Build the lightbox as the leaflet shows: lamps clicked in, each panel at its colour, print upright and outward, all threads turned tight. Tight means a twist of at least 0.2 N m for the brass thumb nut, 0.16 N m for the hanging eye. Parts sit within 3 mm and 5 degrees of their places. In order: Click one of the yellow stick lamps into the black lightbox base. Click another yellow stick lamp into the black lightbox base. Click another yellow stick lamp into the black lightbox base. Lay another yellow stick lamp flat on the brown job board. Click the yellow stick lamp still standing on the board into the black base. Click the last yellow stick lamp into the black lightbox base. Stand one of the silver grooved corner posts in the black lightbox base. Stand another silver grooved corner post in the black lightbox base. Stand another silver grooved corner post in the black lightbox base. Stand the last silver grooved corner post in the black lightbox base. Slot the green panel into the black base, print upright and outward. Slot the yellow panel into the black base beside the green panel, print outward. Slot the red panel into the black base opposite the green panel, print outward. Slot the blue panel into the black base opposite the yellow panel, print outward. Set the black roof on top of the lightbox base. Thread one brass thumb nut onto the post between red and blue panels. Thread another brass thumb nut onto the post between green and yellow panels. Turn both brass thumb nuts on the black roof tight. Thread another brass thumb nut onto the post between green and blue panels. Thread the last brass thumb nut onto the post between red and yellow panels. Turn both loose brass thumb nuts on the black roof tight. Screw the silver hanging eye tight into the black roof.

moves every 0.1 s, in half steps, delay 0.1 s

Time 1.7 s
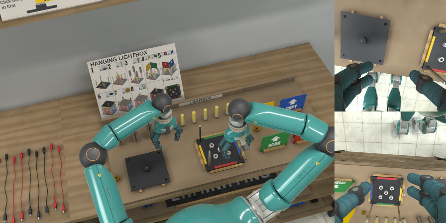C551 R542811455501600500406501465053t500462645i512533646m488533646e612768432 L479830482501600501594499534055t500539646i512467647m488467647e422781438

Rt500511499i500493499m500493499 Lt500492499i500505499m500505499 B513467490
Rt500504500i500501500m500501500 Lt500499500i500497500m500497500 B514465490
Ri500502500m500502500 B514463489
B514462488
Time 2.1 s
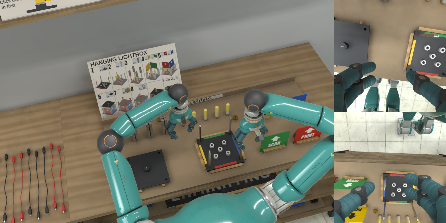C551 R556811464501600500405501468045t500468645i512530646m488530646e627768439 L494830494501600501595499531046t500533645i512470646m488470646e436781451

B514462488
B514462489
B514463489
B514465489
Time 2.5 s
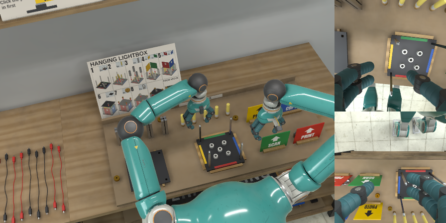C551 R573811473501600500404501472049t500466646i512533646m488533646e642768446 L512830505500600501596499528049t500534645i512467646m488467646e453781465

B513467490
B511469491
B510472492
B509477493
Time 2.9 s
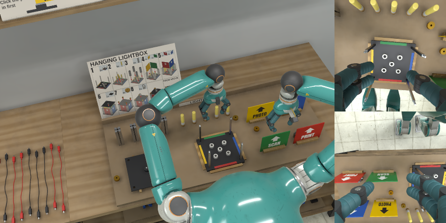C551 R588811481501600500403500475049t500466646i512533646m488533646e656768452 L528830515500600500597500525049t500534645i512467646m488467646e467781475

B508480494
B506484495
B504489496
B503494498
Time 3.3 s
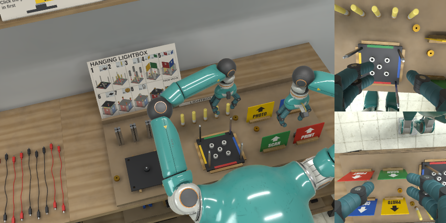C551 R597811486500600500403500476049t500466646i512533646m488533646e663768455 L537830520500600500597500523049t500534645i512467646m488467646e474781481

hold
hold
hold
hold
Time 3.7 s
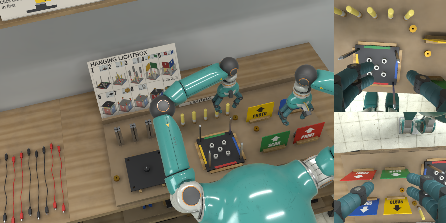C551 R597811486501600500403501476049t500466646i512533646m488533646e663768455 L538830521501600500597499523049t500534645i512467646m488467646e474781482

hold
hold
hold
hold
hold
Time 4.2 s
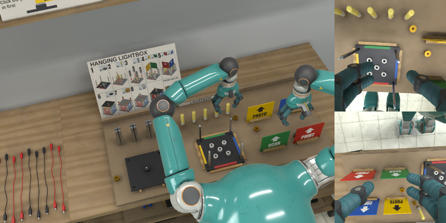C551 R597811486501600500403501476049t500466646i512533646m488533646e663768455 L538830521500600501597499523049t500534645i512467646m488467646e474781482

R502500501
R506498506501500503500
R511498509502502504500e511508497
R516498512502502504500e513510494
R519498516501502505500e516516496
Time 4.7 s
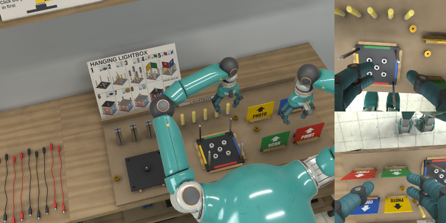C551 R599811488498600501403499477049t500466646i512533646m488533646e665770455 L538830521501600501597499523049t500534645i512467646m488467646e474781482

R523498521502502508500e521522496
R526498523504502509500e525526497
R530500525504500509500e526530499
R530502527501500510500e526532504
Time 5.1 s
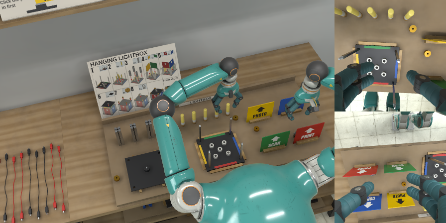C551 R605811493491600503403492478049t500466646i512533646m488533646e670775454 L538830521501600501597499523049t500534645i512467646m488467646e474781482

R531506530501500510500e525536508
R530510532501498510500e526540511
R527514533501494510500e523542516
R522518534502492508500e520542521
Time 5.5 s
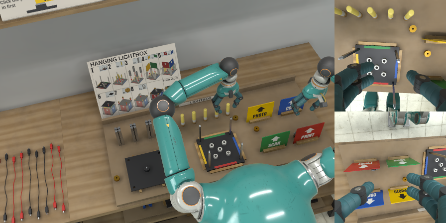C551 R611813499483599503404484476049t500466646i512533646m488533646e676784457 L538830521501600501597499523049t500534645i512467646m488467646e474781482

R516522535500492507500e516540528
R512524535499490506500e510540534
R504526535500486504500e505538538
R497526536501484503500e499534544
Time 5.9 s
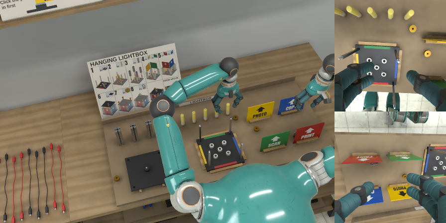C551 R613818507478597501408479468049t500466646i512533646m488533646e678793464 L538830521500600500597499523049t500534645i512467646m488467646e474781482

R491524534500484500500e493528547
R487526534499482497500e487524548
R482526531500482496500e484516546
R478520529501480494500e479508546
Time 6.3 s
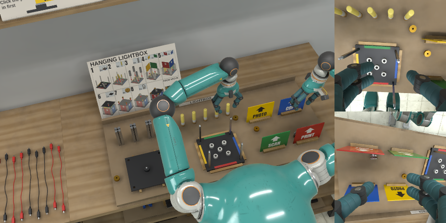C551 R610823514479598498412480456049t500466646i512533646m488533646e676798474 L538830521500600500597499523049t500534645i512467646m488467646e474781482

R477518526501480491500e479504543
R477516523502482489500e476496539
R478512522504484489500e475492534
R479508520504484489500e475488530
